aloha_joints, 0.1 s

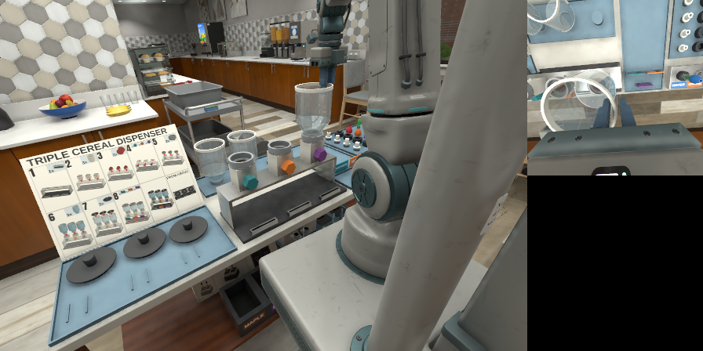R joints 15 11 -13 98 3 72 -34, 464 -195 344, 0 1 -100, 8 -100 -1, 17. Torso joints 527. Base. Camera -144 337 502, 78 -37 -50, -46 -88 -7
[0.266, 0.185, -0.221, 1.718, 0.056, 1.248, -0.586, 0.15, 0.527, 0.000, 0.000, 0.000]

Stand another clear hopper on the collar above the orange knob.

[0.263, 0.172, -0.220, 1.651, 0.052, 1.326, -0.576, 0.15, 0.527, 0.000, 0.000, 0.000]
